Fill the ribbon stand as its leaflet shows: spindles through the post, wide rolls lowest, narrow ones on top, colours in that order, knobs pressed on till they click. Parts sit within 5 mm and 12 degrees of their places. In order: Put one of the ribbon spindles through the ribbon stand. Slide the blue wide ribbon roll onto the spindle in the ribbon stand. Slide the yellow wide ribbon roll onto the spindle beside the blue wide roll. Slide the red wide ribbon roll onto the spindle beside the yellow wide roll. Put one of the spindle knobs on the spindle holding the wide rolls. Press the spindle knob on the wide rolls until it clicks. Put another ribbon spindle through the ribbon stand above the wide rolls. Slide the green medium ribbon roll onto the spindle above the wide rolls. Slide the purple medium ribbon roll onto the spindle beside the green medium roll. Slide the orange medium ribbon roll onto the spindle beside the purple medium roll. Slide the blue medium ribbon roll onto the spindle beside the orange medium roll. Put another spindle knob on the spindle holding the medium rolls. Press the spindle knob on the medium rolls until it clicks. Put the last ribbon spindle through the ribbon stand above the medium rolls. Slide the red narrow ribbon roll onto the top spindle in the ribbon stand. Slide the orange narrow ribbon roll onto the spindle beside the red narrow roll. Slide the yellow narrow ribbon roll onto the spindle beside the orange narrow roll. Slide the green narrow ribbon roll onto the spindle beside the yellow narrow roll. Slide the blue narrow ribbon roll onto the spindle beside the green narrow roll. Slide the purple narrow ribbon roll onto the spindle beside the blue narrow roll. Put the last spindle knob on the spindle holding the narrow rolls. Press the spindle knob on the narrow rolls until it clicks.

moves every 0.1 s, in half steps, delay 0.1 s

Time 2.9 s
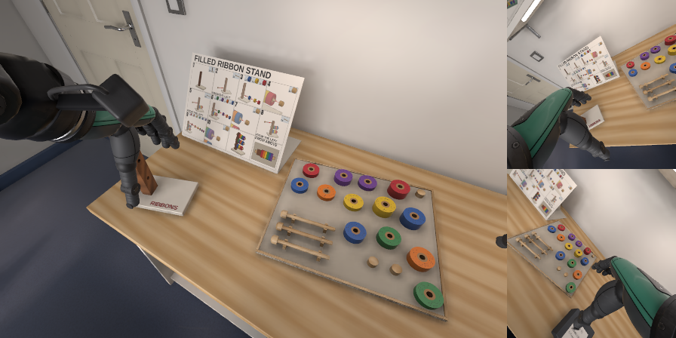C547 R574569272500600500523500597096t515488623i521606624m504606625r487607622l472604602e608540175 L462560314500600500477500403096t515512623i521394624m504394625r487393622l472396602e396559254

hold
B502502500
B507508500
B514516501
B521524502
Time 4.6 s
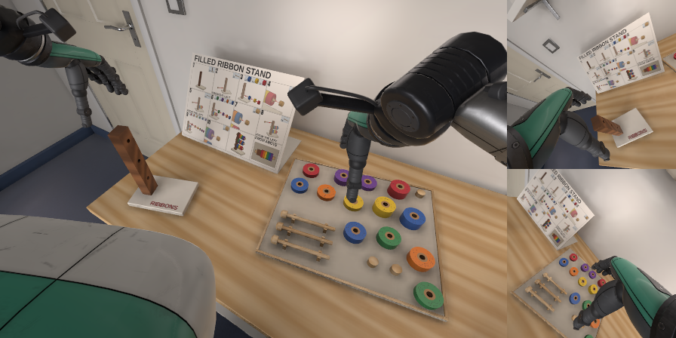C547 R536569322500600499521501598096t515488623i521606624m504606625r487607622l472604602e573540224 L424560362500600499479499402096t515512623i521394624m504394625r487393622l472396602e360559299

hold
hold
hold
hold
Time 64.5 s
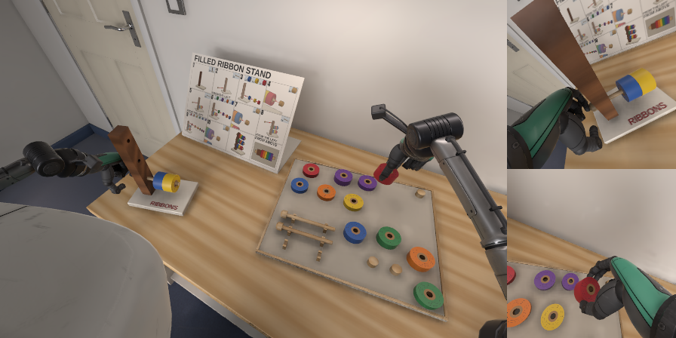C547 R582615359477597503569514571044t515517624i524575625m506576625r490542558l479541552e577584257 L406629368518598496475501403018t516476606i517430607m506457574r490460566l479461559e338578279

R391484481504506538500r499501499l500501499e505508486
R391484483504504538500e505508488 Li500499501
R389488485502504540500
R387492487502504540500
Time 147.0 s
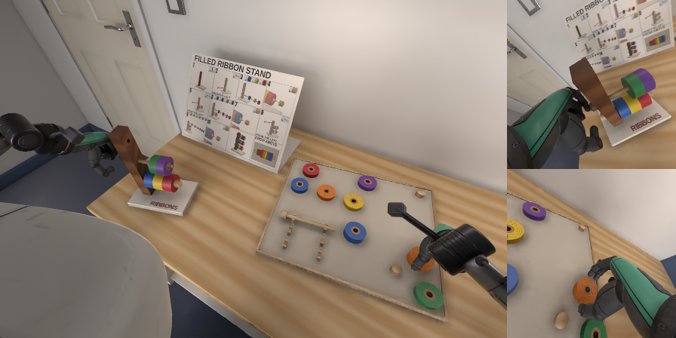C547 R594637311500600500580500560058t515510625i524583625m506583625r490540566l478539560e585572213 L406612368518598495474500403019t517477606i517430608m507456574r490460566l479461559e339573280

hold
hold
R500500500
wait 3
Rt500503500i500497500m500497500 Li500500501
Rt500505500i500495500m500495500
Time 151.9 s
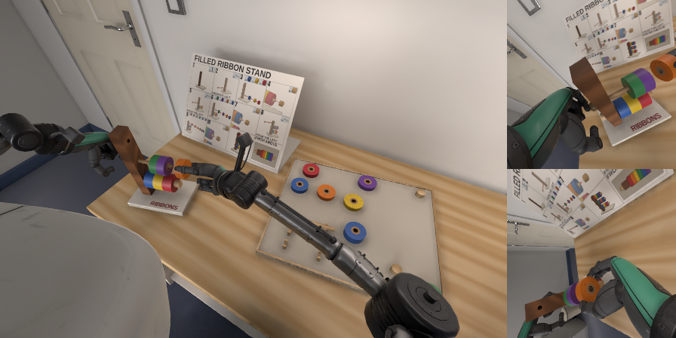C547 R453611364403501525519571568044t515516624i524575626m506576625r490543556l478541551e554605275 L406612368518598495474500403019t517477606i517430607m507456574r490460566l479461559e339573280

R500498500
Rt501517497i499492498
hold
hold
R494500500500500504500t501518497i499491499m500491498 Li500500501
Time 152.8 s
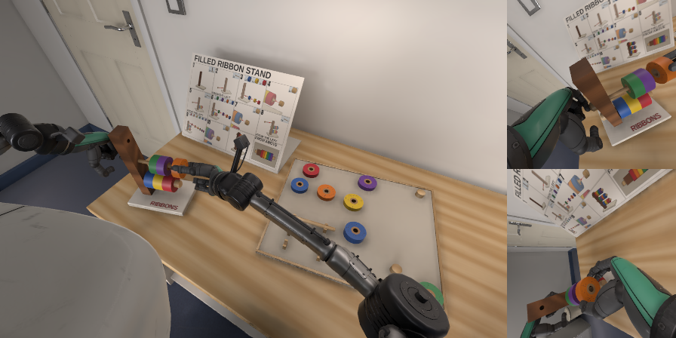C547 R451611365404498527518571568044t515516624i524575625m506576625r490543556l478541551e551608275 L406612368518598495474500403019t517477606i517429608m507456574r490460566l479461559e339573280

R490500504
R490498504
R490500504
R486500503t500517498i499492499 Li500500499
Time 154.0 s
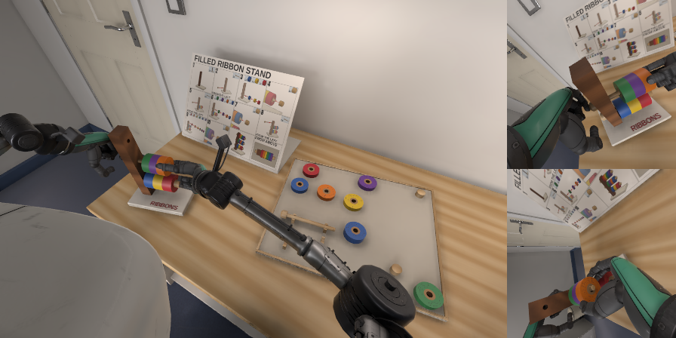C547 R441611367404497528517571568045t515516624i524575625m506576625r490543556l478541551e544608280 L406612368518598495474500403019t517477606i517430607m507456574r490460566l479461559e339573280

R500498498
hold
hold
Rt501512499i500494499m500494499
Rt500504500i500498500m500498500
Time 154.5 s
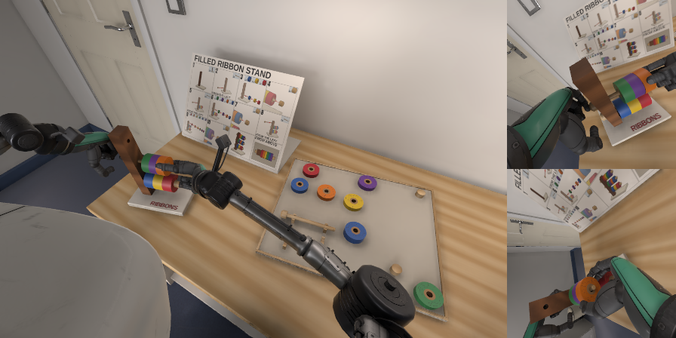C547 R441611367404497528517571568044t515516624i524575626m506576625r490543556l478541551e544609280 L406612368518598495474500403019t517477606i517429608m507456574r490460566l479461559e339573280

Rt500499500i500501500m500501500
Rt500499500i500502500m500501500
Rt500499500i500502500m500502500
Rt500498500i500502500m500502500 Li500500499
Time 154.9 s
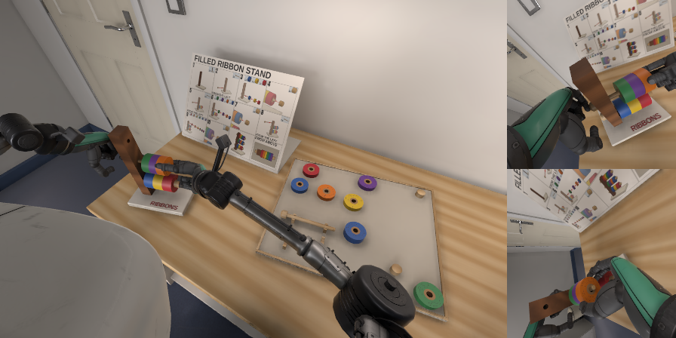C547 R441611367404497528517571568048t514514625i524577626m506578626r490543556l478541551e544609280 L406612368518598495474500403019t517477606i517429608m507456574r490460566l479461559e339573280

Rt500495500i500506500m500505500r500499501l500499501
Rt500497500r500499502l501498503
Rr500498506l501498505
Rr500499504
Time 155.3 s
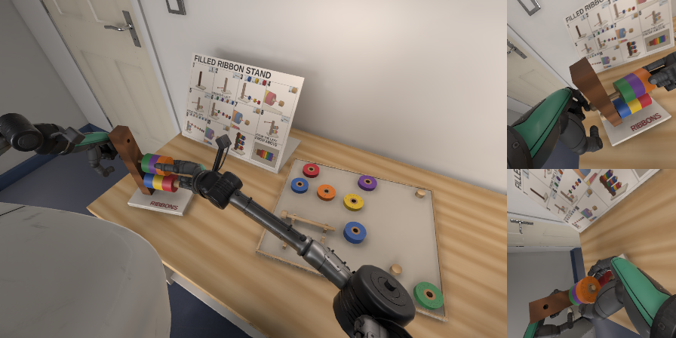C547 R441611367404497528517571568057t514511625i524583626m506583626r490541559l479539554e544609280 L406612368518598495474500403019t517477606i517429607m507456574r490460566l479461559e339573280

hold
Rr500500502l500500502
Rt501500500 Li500500501
Rr500500502l500500502
R504500498r500500502
R520500495r500500502l501500502
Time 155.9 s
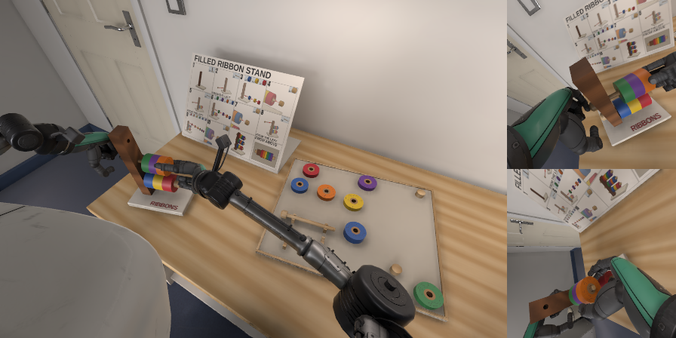C547 R441611367404497528517571568057t515511625i524583626m506583626r490541563l478539558e544609280 L406612368518598495474500403019t517477606i517429608m507456574r490460566l479461559e339573280

R541500490500500498500r500500502
R555504483498500490500
R563508475495498480500
R573504472493498470500e559456481 Li500500499
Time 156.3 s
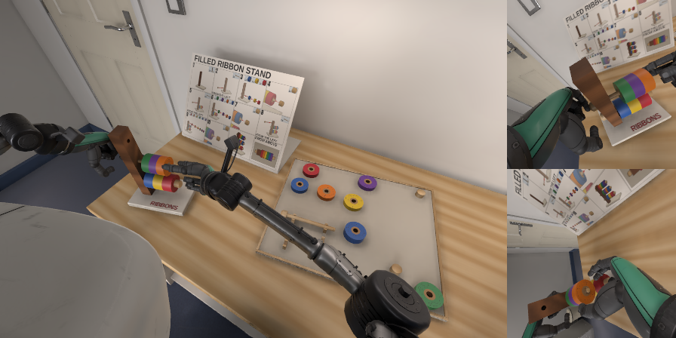C547 R450612365404501528521571568058t515511625i524583626m506583626r490541565l479539560e552607276 L406612368518598495474500403019t517477606i517429608m507456574r490460566l479461559e339573280

R584498468492496464500e563444479
R594492466492496460500e561442475
R600490465492496460500e558444469
R604486465492496460500e554446467
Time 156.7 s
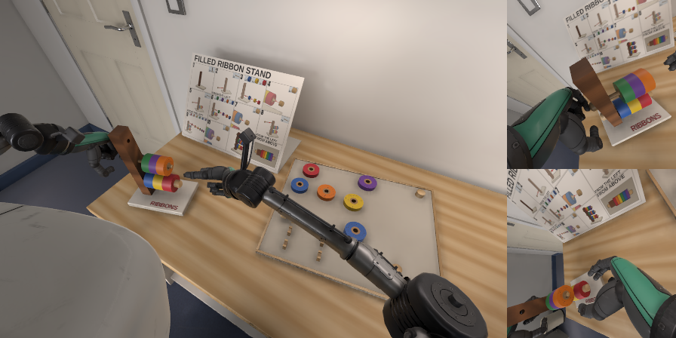C547 R467612358407526526536567564058t515511625i524583626m506583626r490541565l479539560e564596271 L406612368518598495474500403019t517477606i517429607m507456574r490460566l479461559e339573280

R606486465492496460500e550448462
R606486465492498460500
R606484465492498460500r500499501 Li500501501
R606488465490496457500
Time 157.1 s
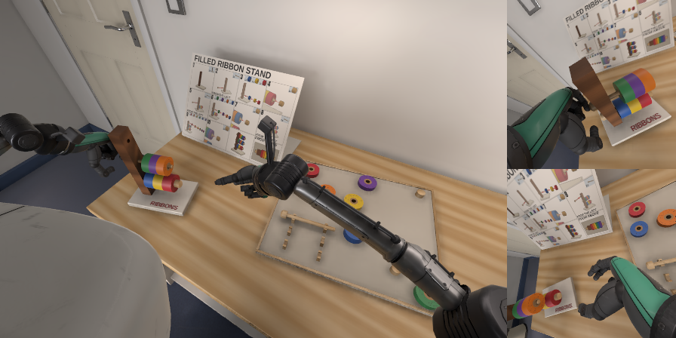C547 R486610351415548522551560562058t515511625i524583626m506583626r490541565l479539560e571588265 L406612368518598495474500403019t517477606i517429607m507456574r490460566l479461559e339573280

R606490465490496457500
R606494467490496459500
R606496467492498460500e524470459
R606502469492498460500e522472459 Li500499500
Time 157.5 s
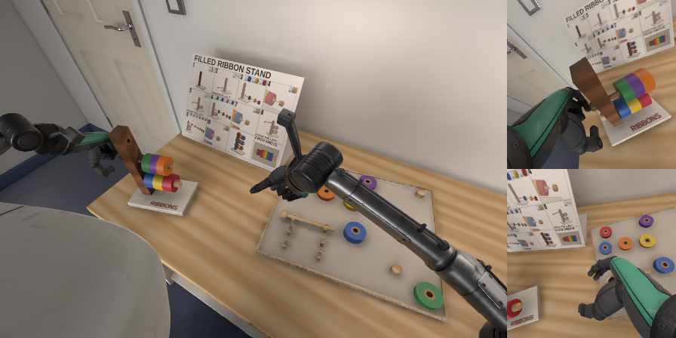C547 R510609343434573516566546560058t515511625i524583626m506583626r490540566l479539560e579580254 L406612368518598495474500403018t517477606i517430608m507456574r490460566l479461559e339573280

R608506471490496459500e518476463
R607514473490496459500
R607518473492498460500
R605522473492498460500 Li500500499
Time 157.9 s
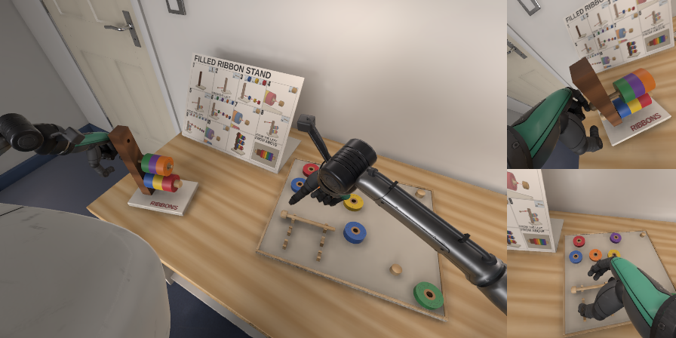C547 R529611338453588511574532559058t515511625i524583626m506583626r490540566l479539560e581577248 L406612368518598495474500403019t517477606i517429608m507456574r490460566l479461559e339573280

R605524475492498460500
R597528479492498462500
R583532480492498464500
R559538485493498470500
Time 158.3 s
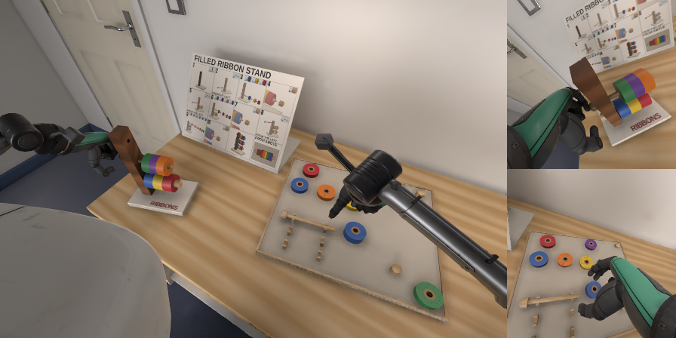C547 R554617332481598505580513559058t515511625i524583626m506583626r490540566l479539560e584577240 L406612368518598495474500403019t517477606i517429607m507456574r490460566l479461559e339573280

R534542492495498474500
R514542497497498480500
R504534498499498486500 Li500500501
R500520498498500494500
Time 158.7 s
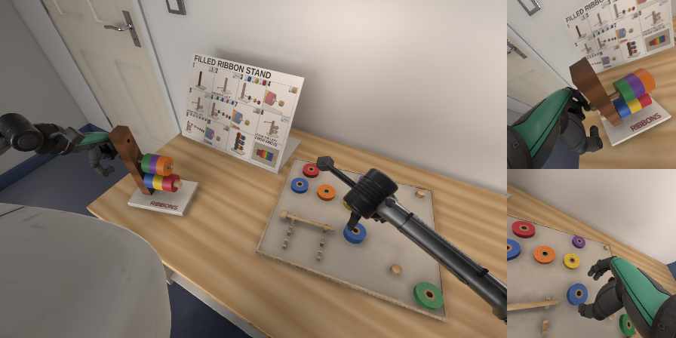C547 R561625330498600501580501560058t515511625i524583626m506583626r490540566l479539560e584579240 L406612368518598495474500403019t517477606i517429607m507456574r490460566l479461559e339573280

hold
R500500500
hold
hold
R500518500e500496500
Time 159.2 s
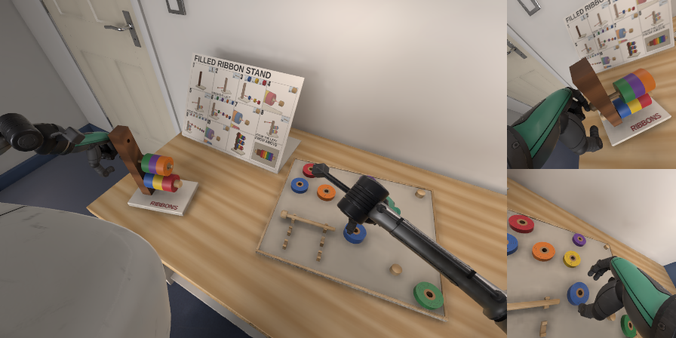C547 R561627330499600500580500560058t515511625i524583626m506583626r490540566l479539560e584579240 L406612368518598495474500403019t517477606i517429608m507456574r490460566l479461559e339573280

R500536500
R498546500
R498548498 Li500501499
R500538498
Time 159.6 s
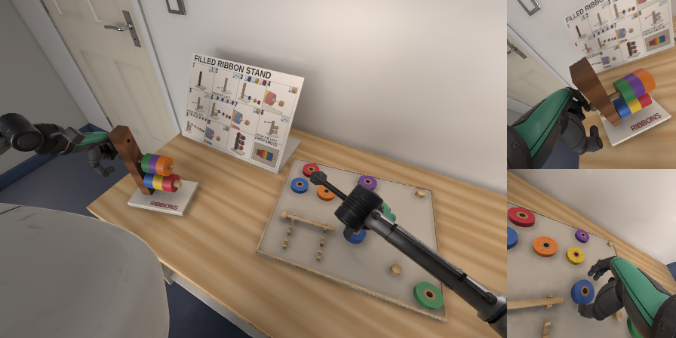C547 R561634330500600500580500560058t515511625i524583626m506583626r490540566l479539560e583580240 L406612368518598495474500403019t517477606i517429608m507456574r490460566l479461559e339572280

R500528498
R500514500
hold
hold
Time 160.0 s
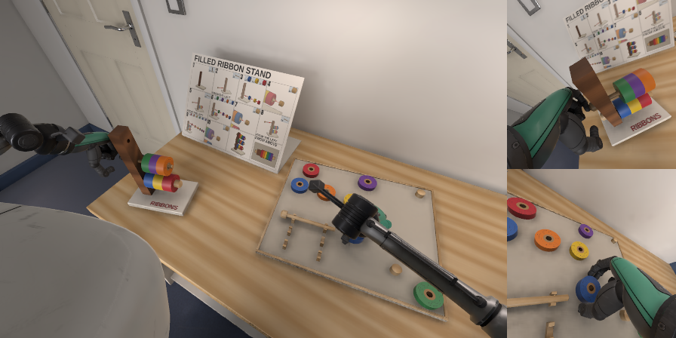C547 R561639330500600500580500559058t515511625i524583626m506583626r490540566l479539560e583581241 L406612368518598495474500403019t517477606i517430607m507456574r490460566l479461559e339573280

hold
Rt500505500i500495500m500494500
Li499500500
Ri500495500m500494500
Rt500504500i500495500m500495500
Rt500503499i500498499m500498499 Li500499501
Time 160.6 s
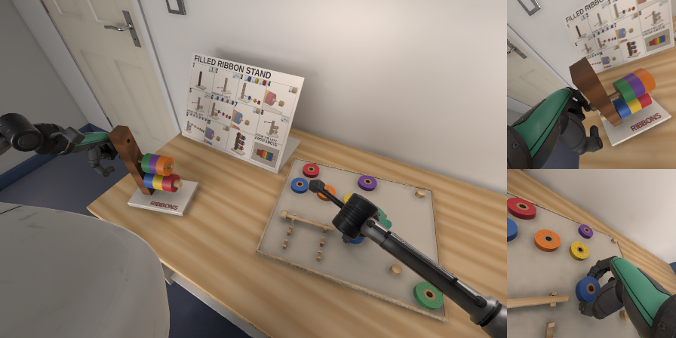C547 R561639330500600500580500559049t515514625i524578626m506578626r490540566l479539560e583581241 L406612368518598495474500403019t517477606i517430607m507456574r490460566l479461559e339573280

Rt500510498i499496499m500496498r500501498l500500498
Rt501517497i499494499m500493497r500500497
Rt501517498i499493499m500492498r500500497l501500497
R500488500500500502500t501517498i499491499m500490498r500500497
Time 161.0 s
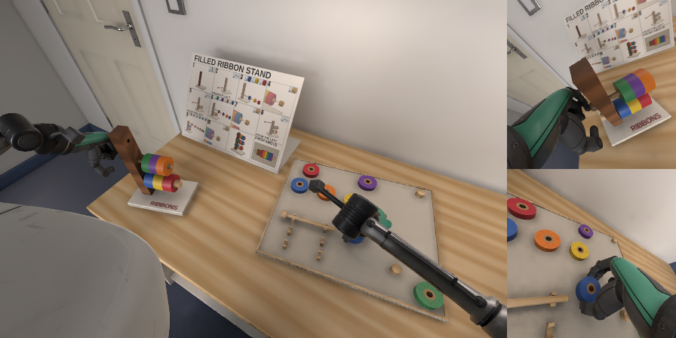C547 R561639330500600500580500559045t515516624i524576625m506576625r490540564l479539558e583581241 L406612368518598495474500403019t517477606i517429608m507456574r490460566l479461559e339573280

R500466500502500504500r500500497l501501497 Li500500499
R496442502503500512500r500500497
R486424503503500518500r500500497l500500498
R465428510505502526500t501518497r500501497l500500498
